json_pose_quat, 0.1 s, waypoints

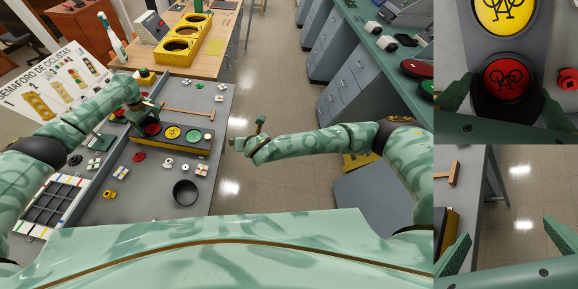R 427 -139 98, 65 -2 -76, -5 -100 -2, 107. L 548 272 77, 1 0 -100, -87 50 0, 92. Base. Camera 108 -4 590, 53 -3 -85, -6 -100 0
{"right": {"position": [0.427, -0.139, 0.098], "rotation": [0.002, 0.938, -0.027, 0.346], "gripper": 0.107}, "left": {"position": [0.548, 0.272, 0.077], "rotation": [0.002, -0.500, 0.866, -0.001], "gripper": 0.092}, "base": [0.000, 0.000, 0.000]}

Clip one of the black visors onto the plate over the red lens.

{"right": {"position": [0.427, -0.140, 0.099], "rotation": [-0.001, 0.938, -0.034, 0.345]}, "left": {"position": [0.547, 0.273, 0.077], "rotation": [-0.001, -0.501, 0.866, -0.002], "gripper": 0.099}}
